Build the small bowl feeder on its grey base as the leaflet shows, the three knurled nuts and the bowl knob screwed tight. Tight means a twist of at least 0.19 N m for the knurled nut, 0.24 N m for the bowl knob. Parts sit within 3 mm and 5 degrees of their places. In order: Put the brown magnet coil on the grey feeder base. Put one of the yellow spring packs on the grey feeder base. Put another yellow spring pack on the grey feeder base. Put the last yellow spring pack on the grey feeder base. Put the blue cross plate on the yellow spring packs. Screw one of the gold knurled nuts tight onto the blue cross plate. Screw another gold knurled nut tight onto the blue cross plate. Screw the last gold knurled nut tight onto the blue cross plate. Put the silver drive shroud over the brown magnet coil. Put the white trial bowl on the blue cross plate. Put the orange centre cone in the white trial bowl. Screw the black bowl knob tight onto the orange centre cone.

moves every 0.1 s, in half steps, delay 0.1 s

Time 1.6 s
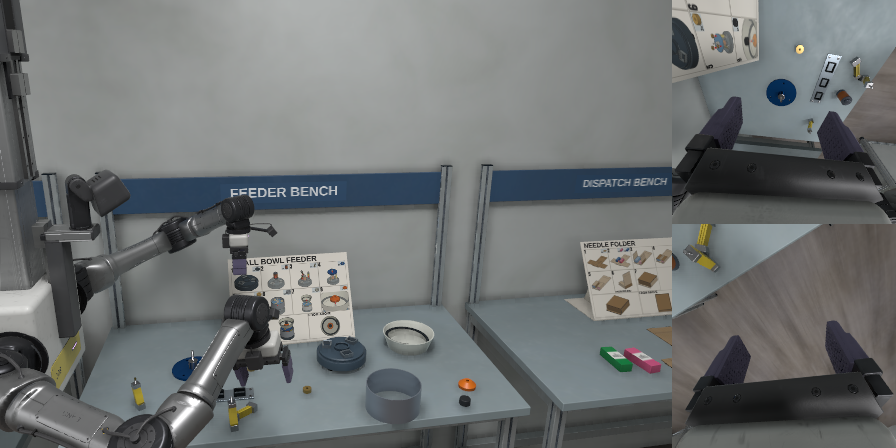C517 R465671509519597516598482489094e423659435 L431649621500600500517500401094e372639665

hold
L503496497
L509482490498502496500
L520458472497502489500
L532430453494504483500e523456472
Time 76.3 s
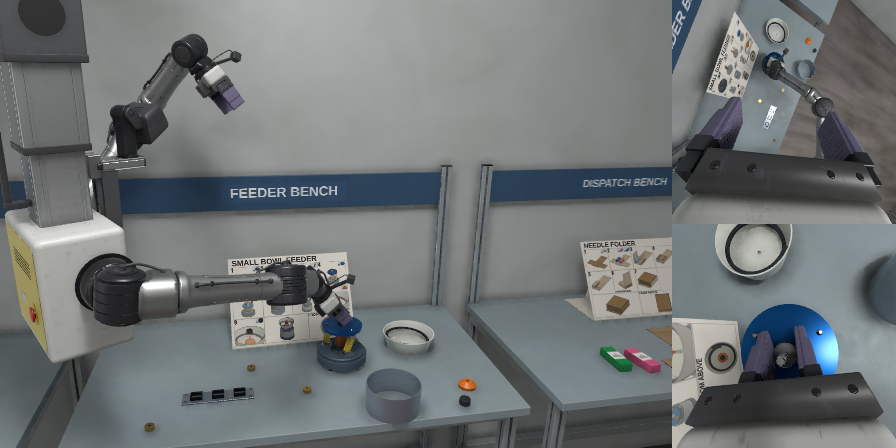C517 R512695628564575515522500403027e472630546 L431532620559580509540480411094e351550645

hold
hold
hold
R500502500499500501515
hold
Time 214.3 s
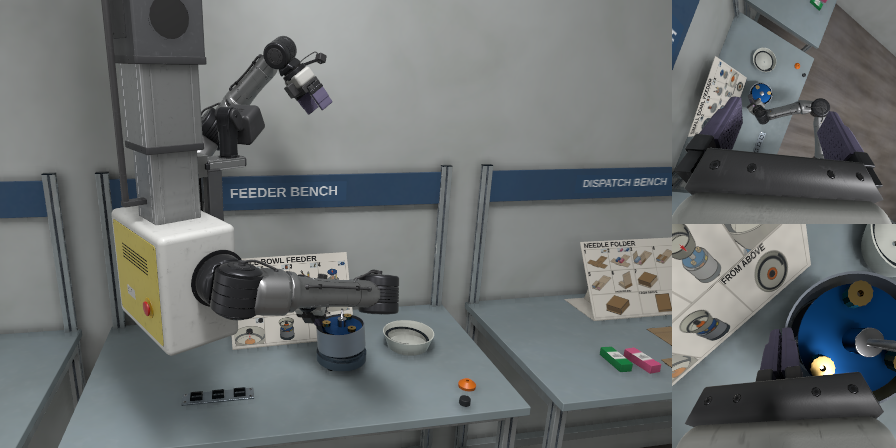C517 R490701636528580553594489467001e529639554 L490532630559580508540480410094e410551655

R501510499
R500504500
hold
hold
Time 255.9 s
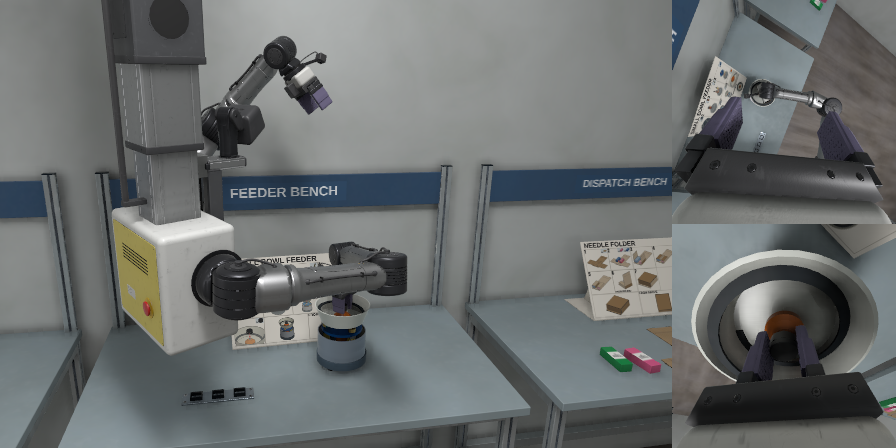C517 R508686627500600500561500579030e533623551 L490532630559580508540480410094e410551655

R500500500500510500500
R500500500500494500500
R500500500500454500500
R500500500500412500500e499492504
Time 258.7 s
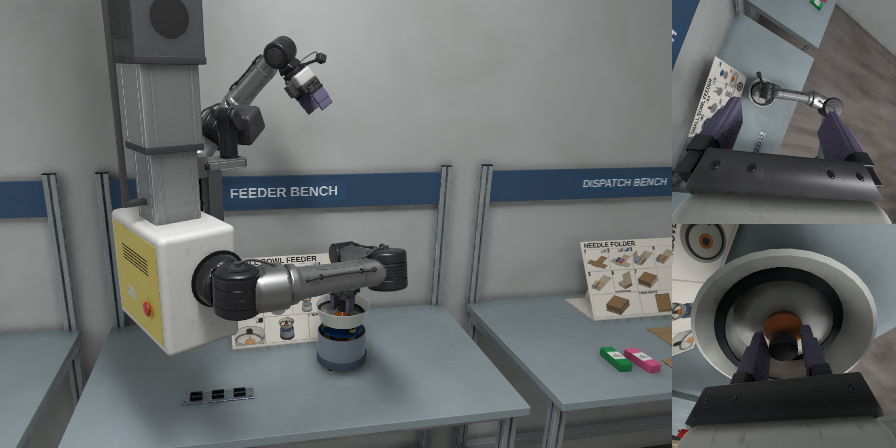C517 R509686627500600500592500461039e533621552 L490532630559580508540480410094e410551655

R500500500500436500500
R500502500500478500500
hold
hold
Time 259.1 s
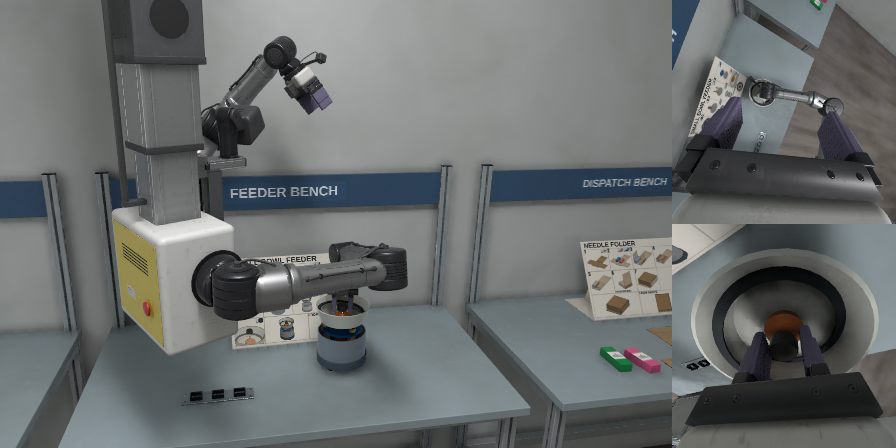C517 R508686627500600500600500500032e533621552 L490532630559580508540480410094e410551655

hold
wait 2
R500500500500546500500
R500500500500592500500e500498500
R500500500500610500500
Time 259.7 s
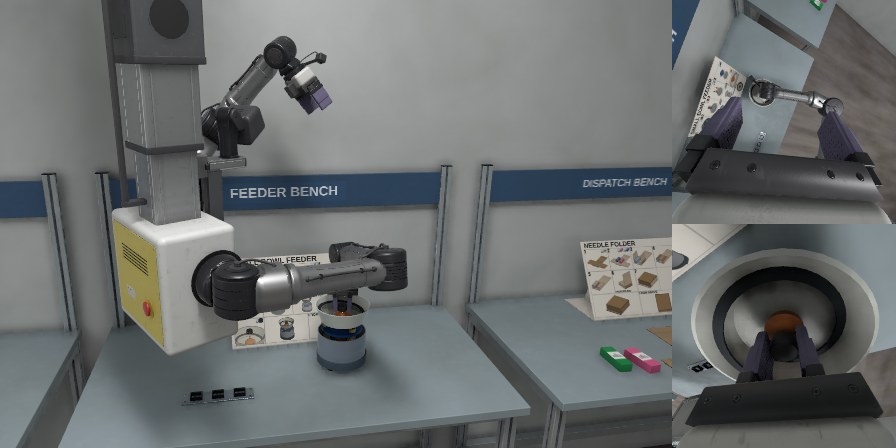C517 R508686627500600500599500486030e533621552 L490532630559580508540480410094e410551655

R500500500500610500500
R500500500500610500500e500502500
R500500500499610501500
R500500500499610501500e500498500
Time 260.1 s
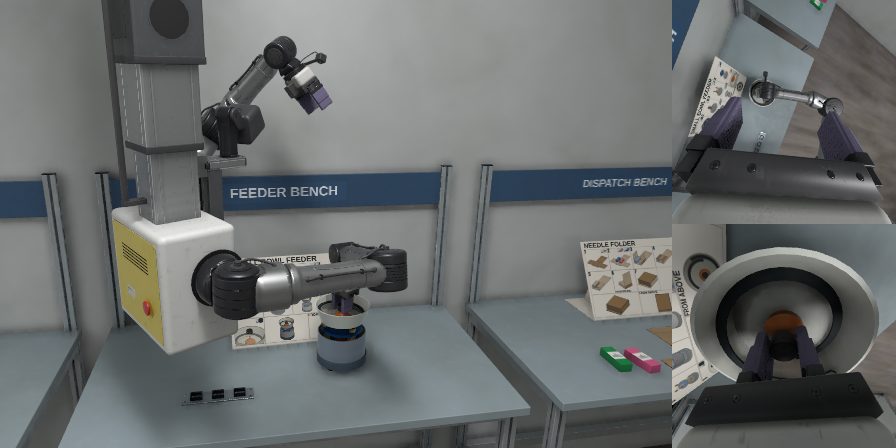C517 R508686627500600500557500418030e533621551 L490532630559580508540480410094e410551655

R500500500500610500500
R500500500500612500500
R500500500499612501500e500500500
R500500500499612501500
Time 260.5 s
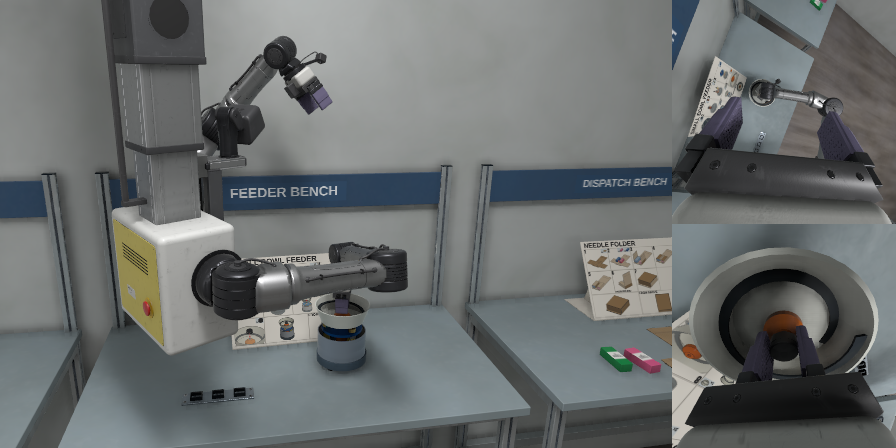C517 R508686627500600500478500402030e533622551 L490532630559580508540480410094e410551655

R500500500499610501500
R500500500499610501500e500502500
R500500500499612501500
R500500500499612501500
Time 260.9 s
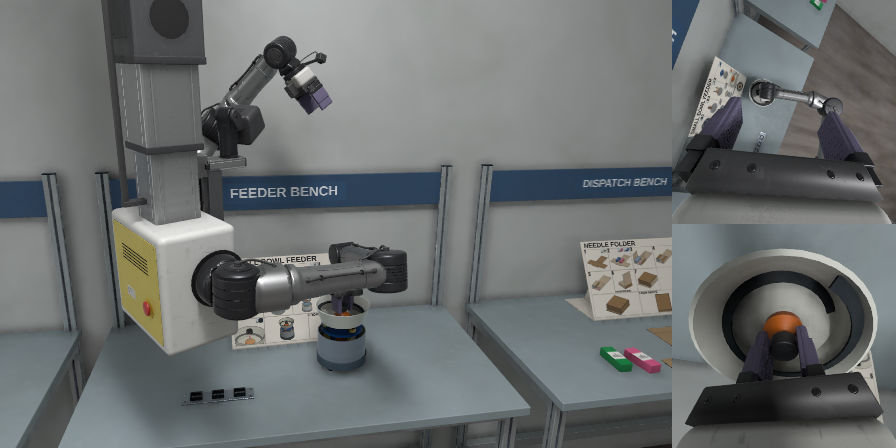C517 R508686627500600500413500450030e533622551 L490532630559580508540480410094e410551655

R500500500499610501500e500498500
R500500500499610501500
R500500500499610501500
R500500500500612500500
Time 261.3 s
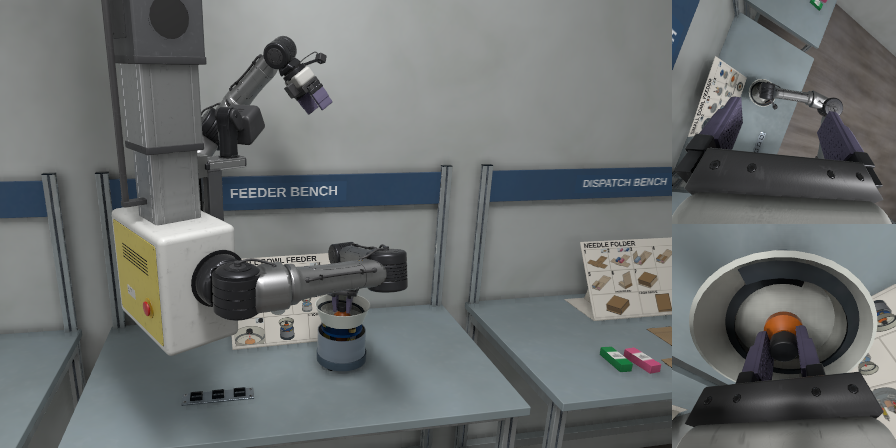C517 R508686627500600500405500531030e533622552 L490532630559580508540480410094e410551655

R500500500500612500500e500500500
R500500500500610500500
R500500500500610500500
R500500500500610500500e500504500
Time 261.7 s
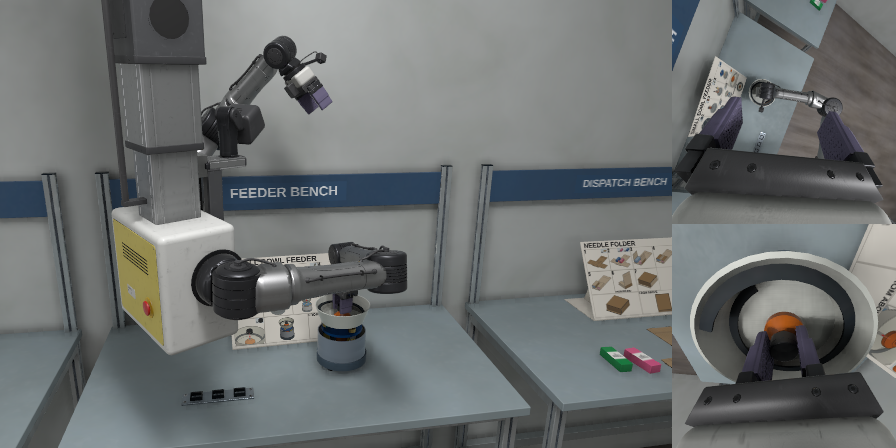C517 R508686627500600500459500591030e533623551 L490532630559580508540480410094e410550655

R500500500500610500500
R500500500500610500500
R500500500500604500514e500500500
R500500500500570500509
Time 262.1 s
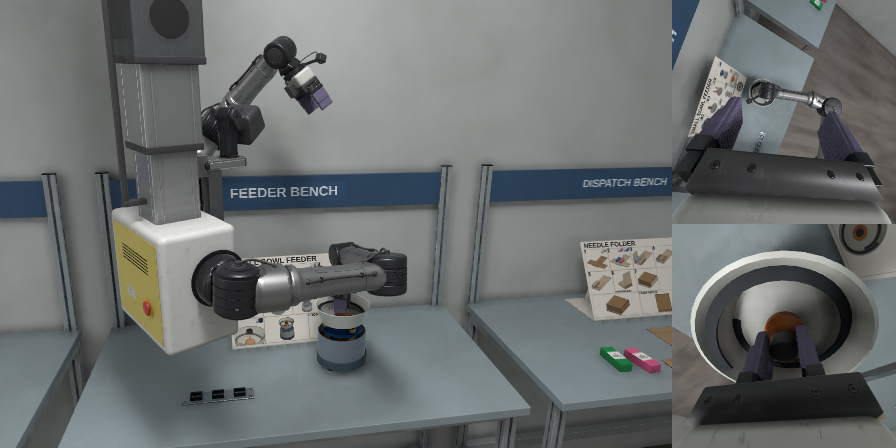C517 R508686627500600500539500592030e533624551 L490532630559580508540480410094e410551655

R500500500500532500500
R500500500500510500500
R500500500500494500500
R500500500500454500500
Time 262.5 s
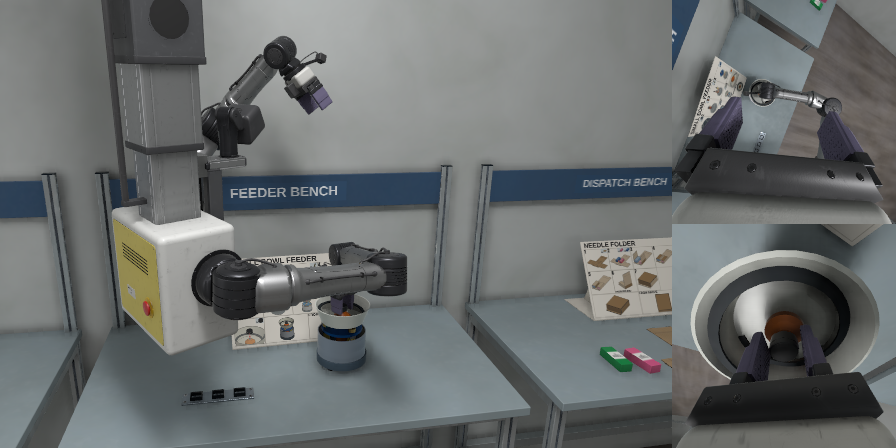C517 R508686627500600500567500574039e533624551 L490532630559580508540480410094e410551655

R500500500500412500500
R500500500500392500500e500496500
R500500500500388500500
R500500500500388500500e500494500
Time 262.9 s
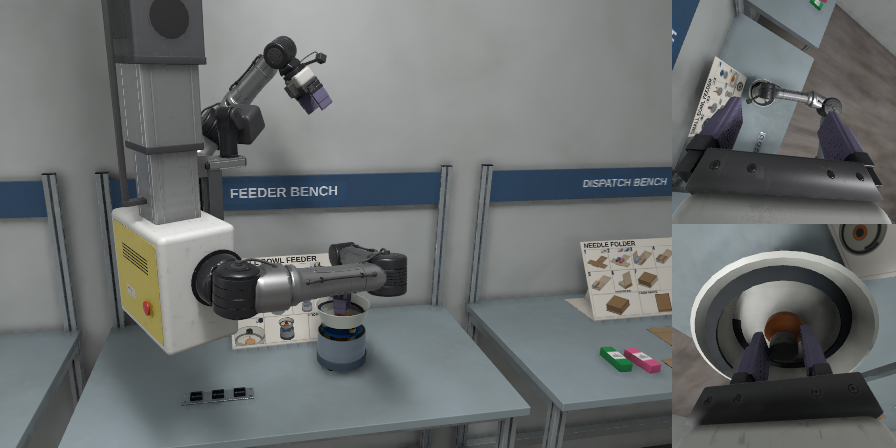C517 R508686627500600500519500598039e533624551 L490532630559580508540480410094e410550655

R500500500500388500500
R500498500500388500500e501492499
R500500500500388500500
R500500500500390500500
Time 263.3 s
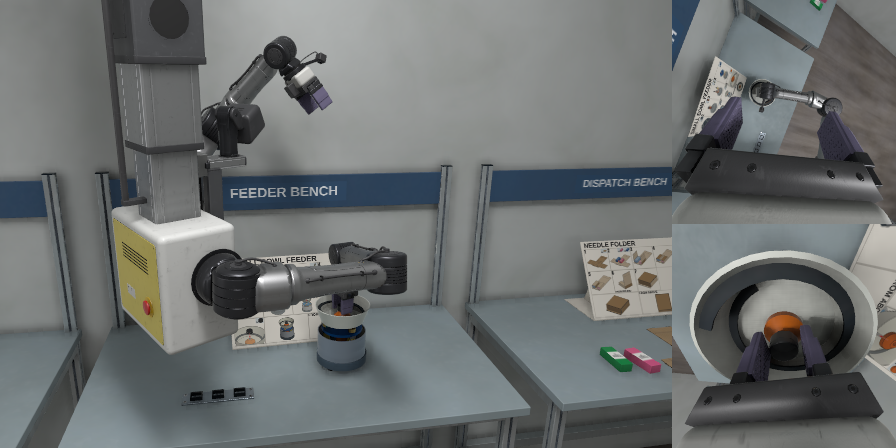C517 R508686627500600500439500580039e533623551 L490532630559580508540480410094e410551655

R500498500500390500500e500494500
R501500499500388500500
R500500500500388500500
R500500500500388500500e500498500
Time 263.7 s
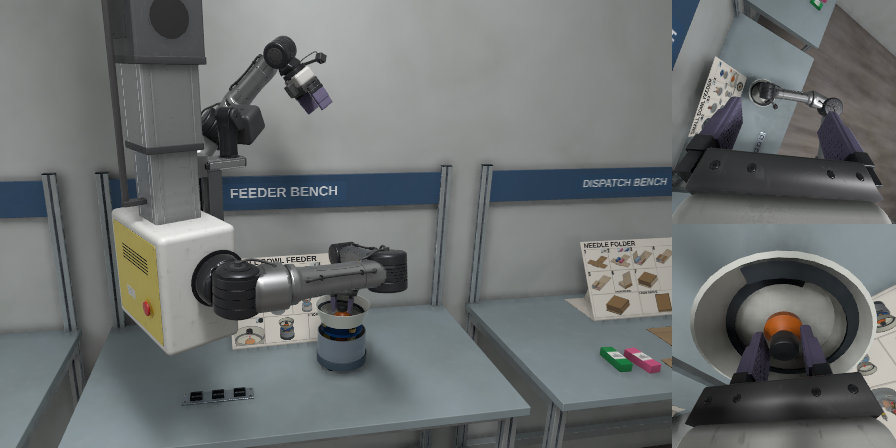C517 R508686627500600500400500508039e533622551 L490532630559580508540480410094e410551655

R500500500500388500500
R501500501500390500500e500494500
R500500500500390500500
R500498500500388500500
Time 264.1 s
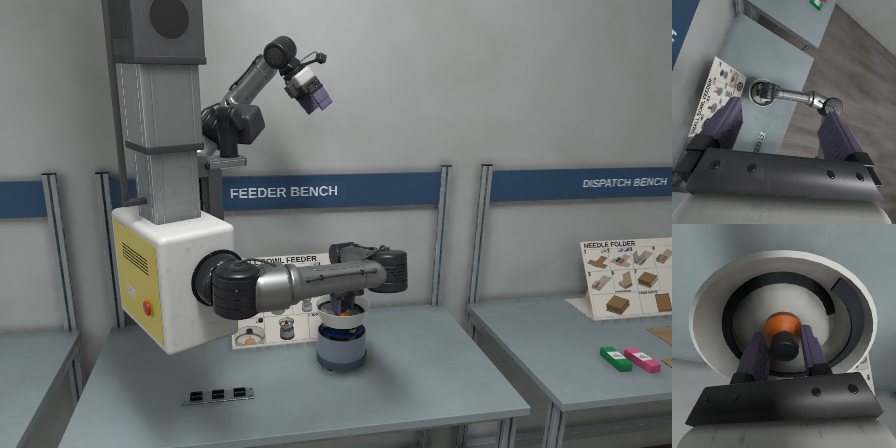C517 R508686627500600500427500432039e533622551 L490532630559580508540480410094e410551655

R500500500500388500500e500496500
R500500500500388500500
R500500500500388500500
R500502500500388500500e500498500
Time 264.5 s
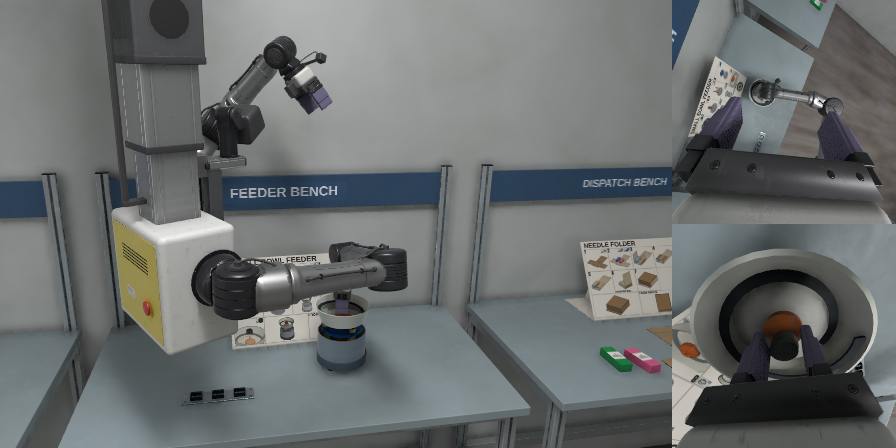C517 R509686627500600500502500400039e533621552 L490532630559580508540480410094e410551655

R500500500500388500500
R500498500500390500500
R500500500500390500500e500496500
R500500500501388501500
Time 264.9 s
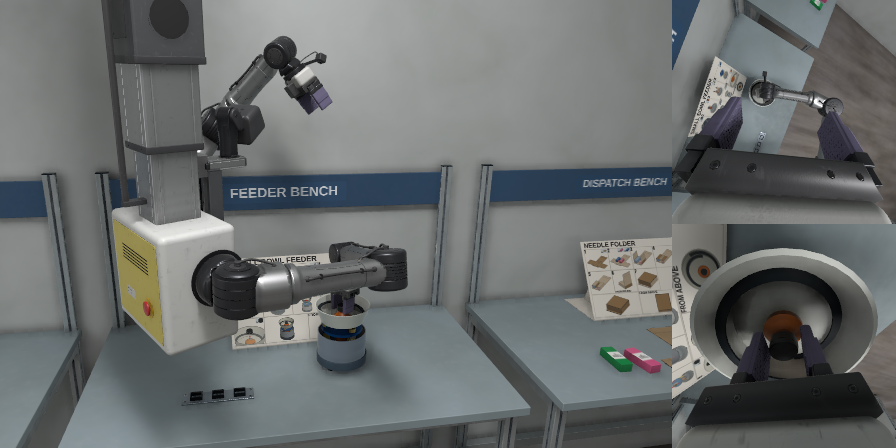C517 R509686627500600500576500435039e533621552 L490532630559580508540480410094e410551655

R499500501500396500461
R500502500500436500500
R500502500500476500500
hold
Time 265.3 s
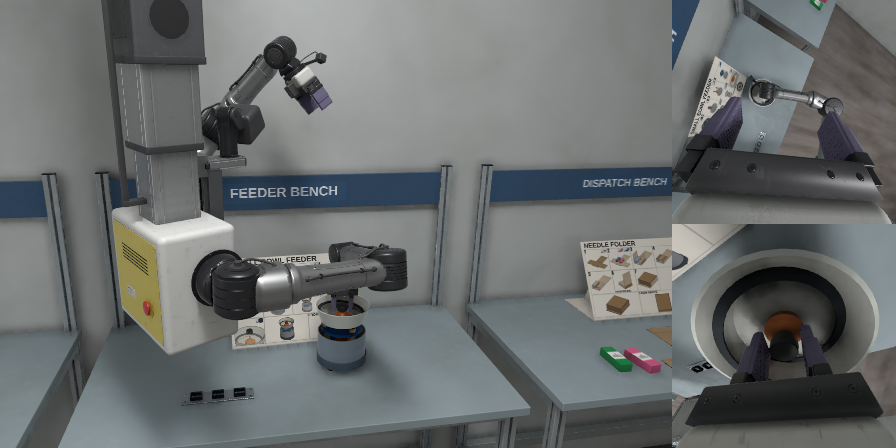C517 R508686627500600500600500498039e533621552 L490532630559580508540480410094e410551655

hold
hold
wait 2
R500500500500548500500e500496500
R500500500500594500500
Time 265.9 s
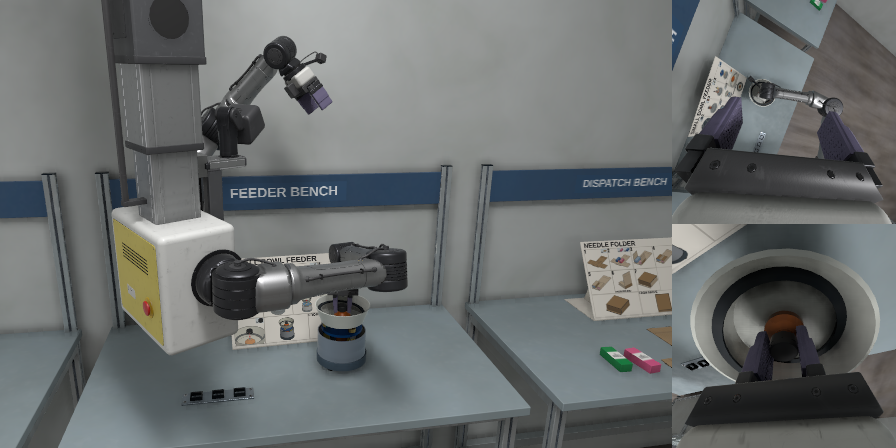C517 R508686627500600500600500500031e533621552 L490532630559580508540480410094e410551655

R500500500500610500500e500498500
R500500500500610500500
R500500500500610500500
R500500500500610500500e500502500
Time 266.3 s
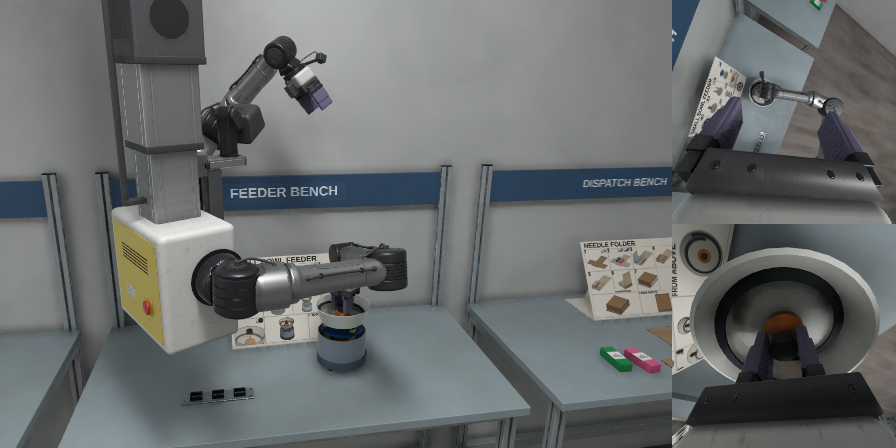C517 R508686627500600500573500431031e533621552 L490532630559580508540480410094e410550655

R500500500499610501500
R500500500499610501500e500500500
R500500500500612500500
R500500500500612500500e499498504
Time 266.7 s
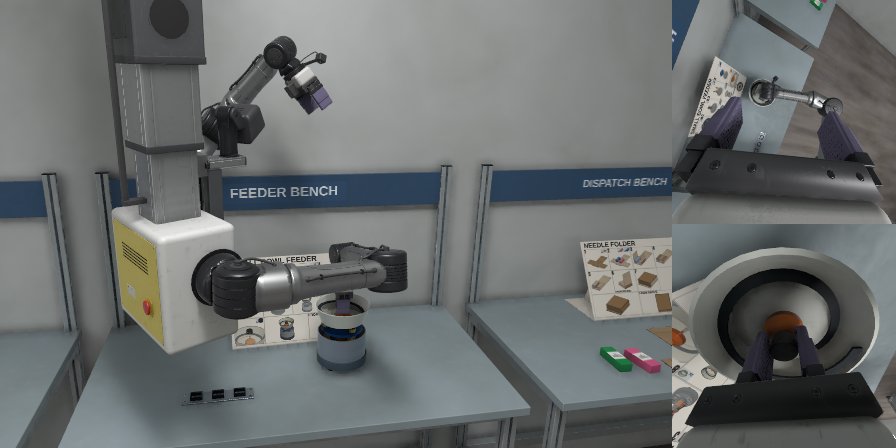C517 R508686627500600500499500400031e533622551 L490532630559580508540480410094e410550655

R500500500499610501500
R500500500499610501500
R500500500499610501500e500502500
R500500500499612501500
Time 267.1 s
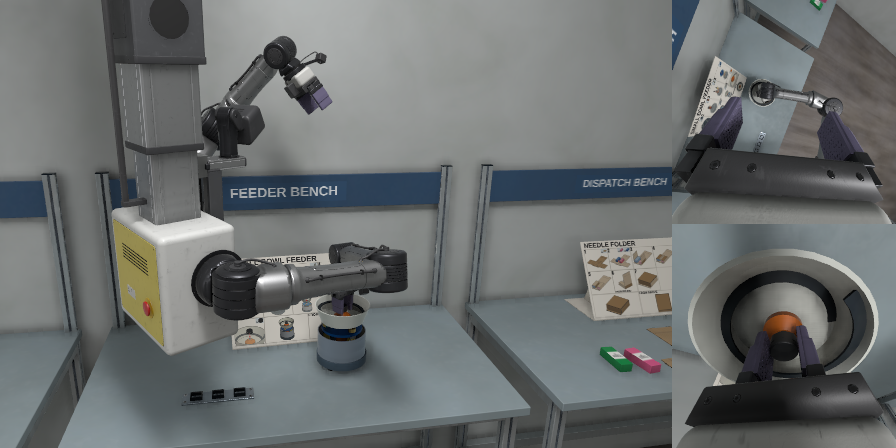C517 R508686627500600501425500433031e533622551 L490532630559580508540480410094e410551655

R500500500499612501500
R500500500499610501500e500504500
R500500500499610501500
R500500500499612501500e500498500
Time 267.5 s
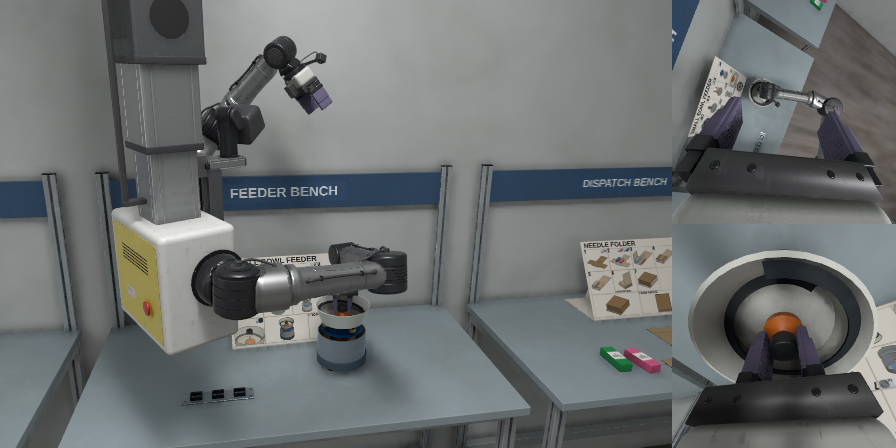C517 R508686627500600500401500510031e533622551 L490532630559580508540480410094e410551655

R500500500499612501500
R500500500500610500500
R500500500500610500500e501504496
R500500500500610500500
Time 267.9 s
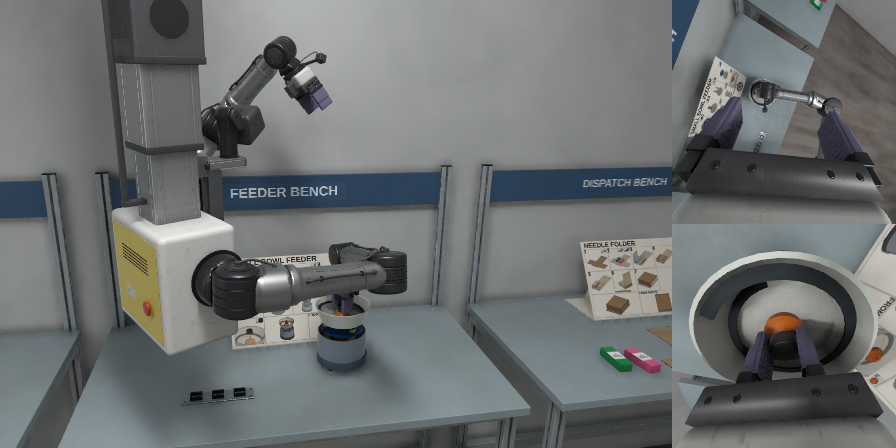C517 R508686627500600500441500581031e533623551 L490532630559580508540480410094e410551655

R500500500500610500500e500502500
R500500500500612500500
R500500500500612500500
R500500500500604500514e500500500
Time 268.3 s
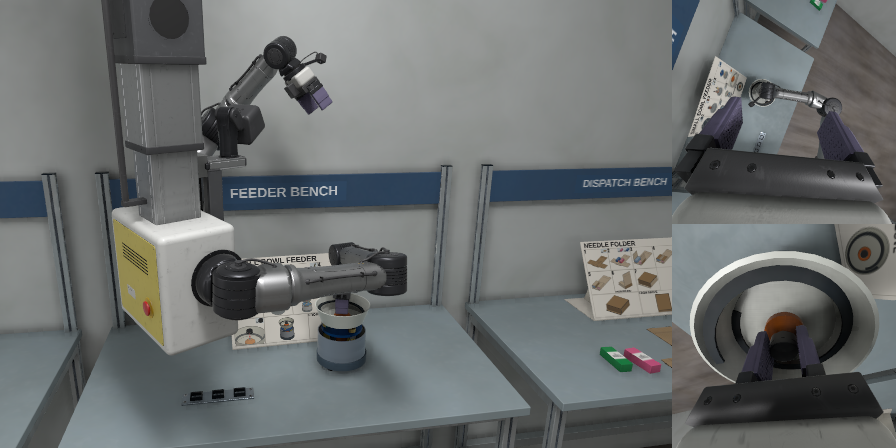C517 R508686627500600500520500598031e533624551 L490532630559580508540480410094e410551655

R500500500500568500508
R500500500500532500500
hold
R500500500500494500500
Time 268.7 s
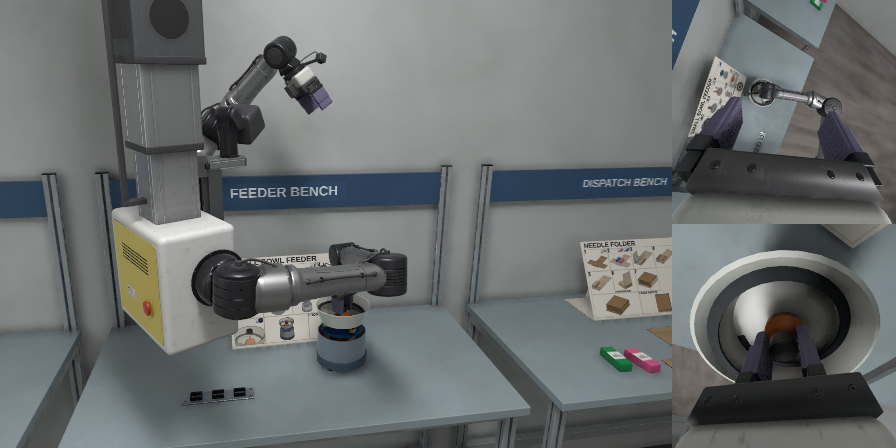C517 R508686627500600500567500575036e533624551 L490532630559580508540480410094e410551655

R500500500500454500500
R500500500500412500500
R500500500500392500500e500496500
R500500500500388500500
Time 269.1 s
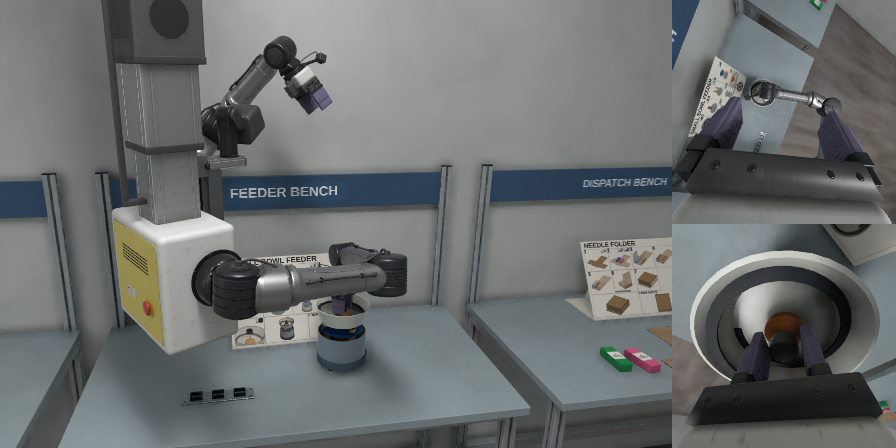C517 R508686627500600500539500592039e533624551 L490532630559580508540480410094e410551655

R500500500500388500500e499494504
R500500500500388500500
R500500500500388500500
R501500499500388500500e500494500
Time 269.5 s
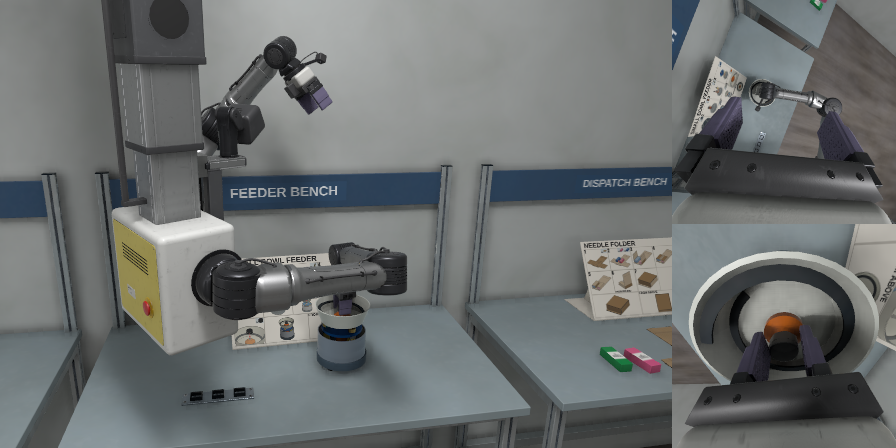C517 R508686627500600500458500591039e533623551 L490532630559580508540480410094e410551655

R500500500500388500500
R500500500500388500500
R500500500500388500500e501494499
R500500500500390500500
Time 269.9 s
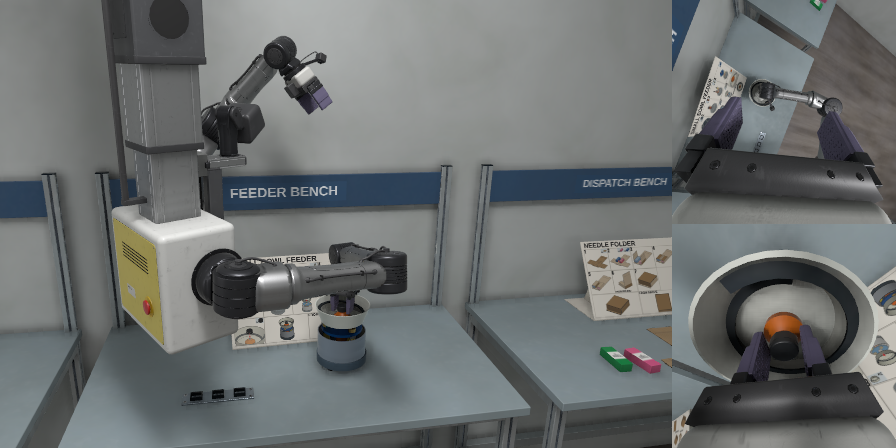C517 R508686627500600500404500529039e533623551 L490532630559580508540480410094e409550655

R500498500500390500500
R500498500500388500500e500494500
R500500500500388500500
R500500500500388500500
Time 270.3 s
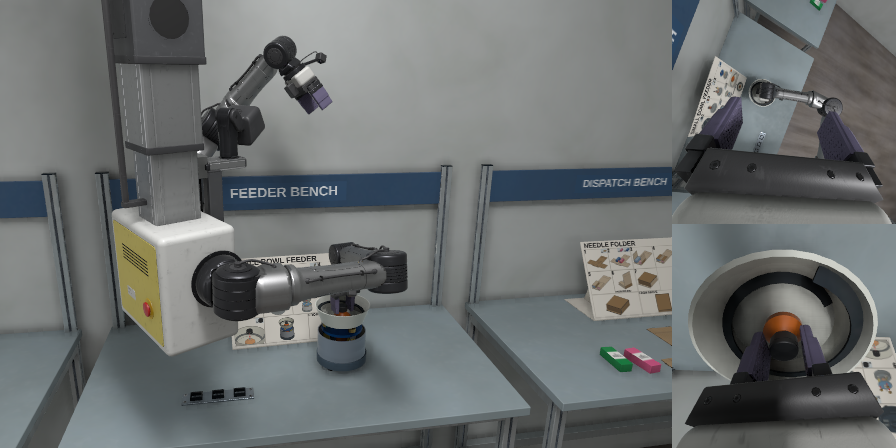C517 R508686627500600500414500448039e533622551 L490532630559580508540480410094e410551654

R500502500500390500500e500498500
R500500500500390500500
R501498501500388500500
R500500500500388500500e500496500
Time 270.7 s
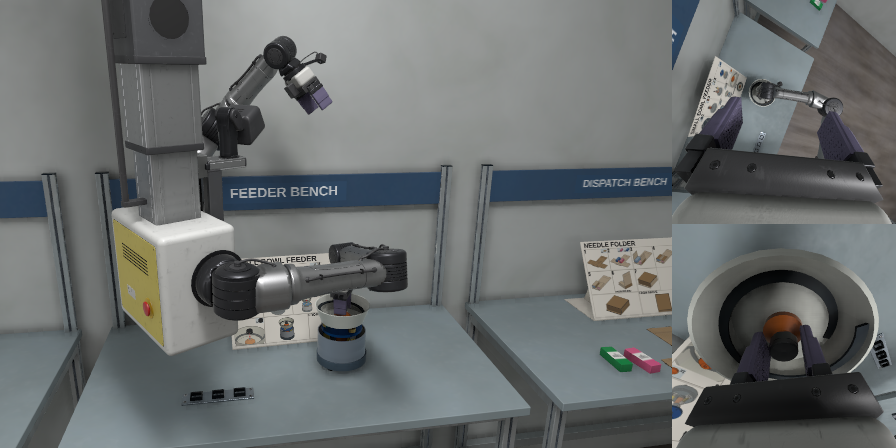C517 R508686627500600500481500402039e533621552 L490532630559580508540480410094e410551655

R500500500501388501500
R500500500500388500500
R500500500500390500500e500496500
R499500501500388500500
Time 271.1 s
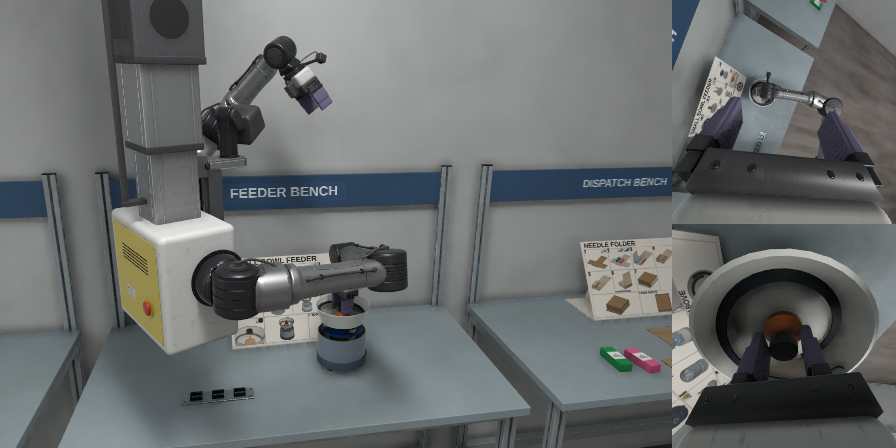C517 R509686627500600500560500420039e533621552 L490532630559580508540480410094e410551655

R500500500500388500500
R500500500500396500461e500496500
R500500500500436500500
R500502500500478500500
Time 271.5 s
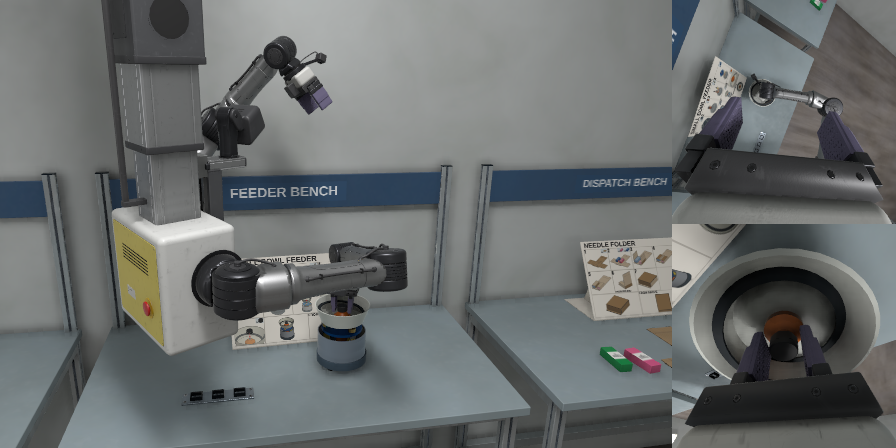C517 R508686627500600500599500490039e533621552 L490532630559580508540480410094e410551655

hold
hold
hold
hold
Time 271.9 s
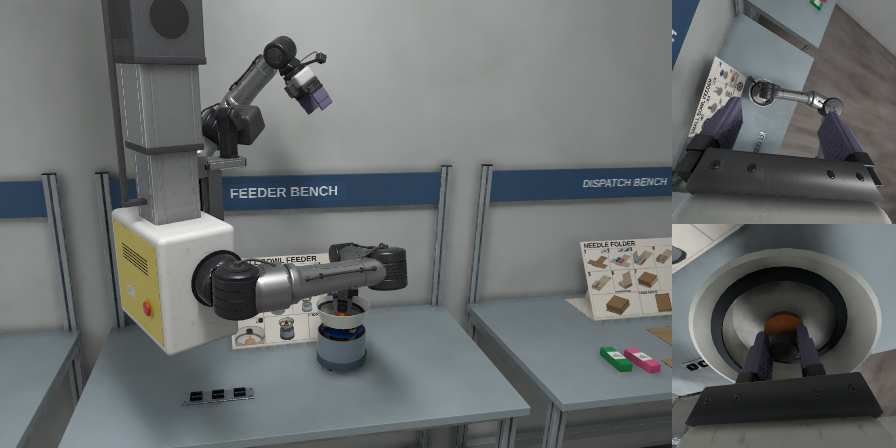C517 R508687627500600500600500499031e533621552 L490532630559580508540480410094e410551655

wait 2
R500500500500544500500
R500500500500590500500
R500500500500608500500e500502500
R500500500500608500500
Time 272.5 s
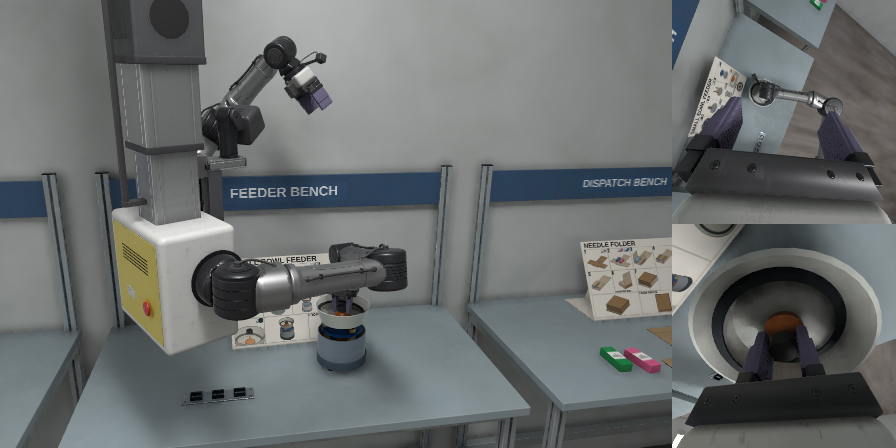C517 R508687627500600500594500467031e533621552 L490532630559580508540480410094e410551655

R500500500500608500500e500500500
R500500500500610500500
R500500500500610500500e500500500
R500500500500608500500
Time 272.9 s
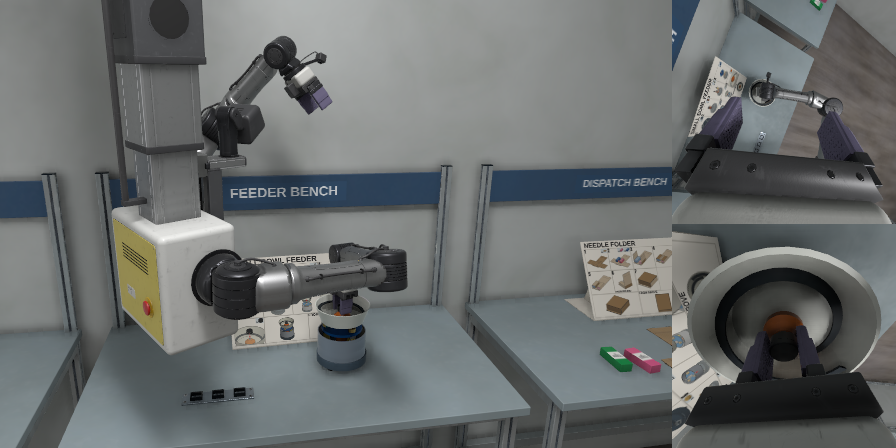C517 R508687627500600500541500409031e533622552 L490532630559580508540480410094e410550655

R500500500500608500500e500500500
R501500499500608500500
R500500500500608500500e500498500
R500500500499608501500
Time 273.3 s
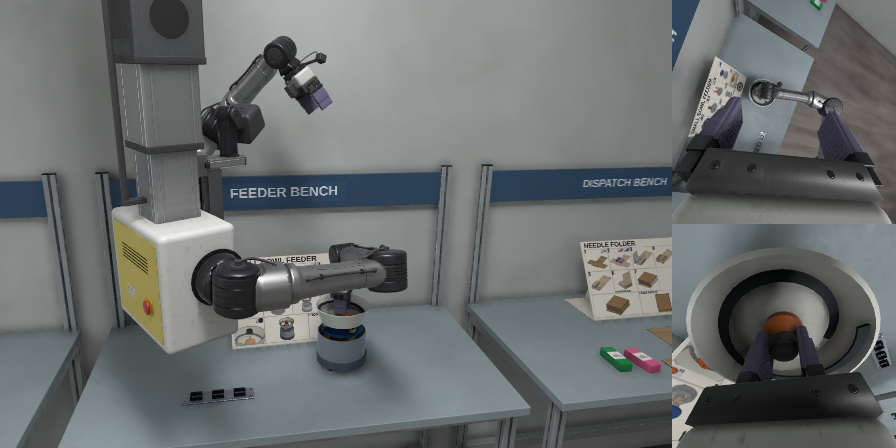C517 R508687627500600500462500408031e533622551 L490532630559580508540480410094e409550655

R500500500499610501500
R501500499499610501500e501502499
R501500499499608501500
R500500500499608501500
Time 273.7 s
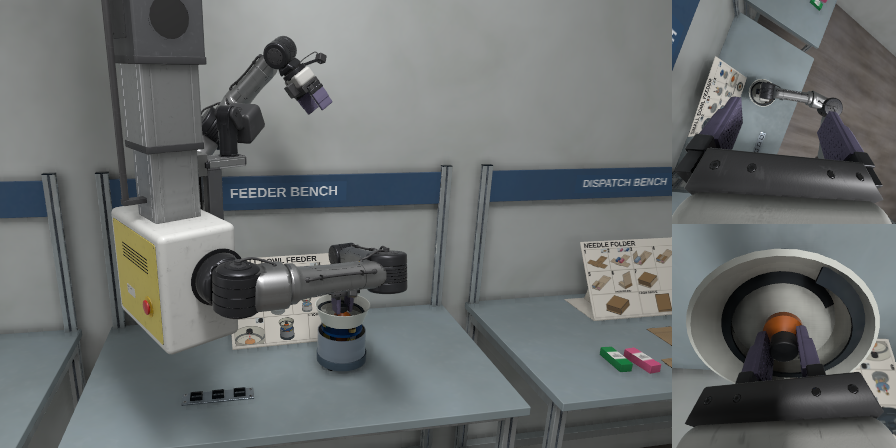C517 R508687627500600501406500465031e533622551 L490532630559580508540480410094e410551655

R500500500499610501500e500498500
R500500500499610501500
R500500500499610501500
R500500500500610500500
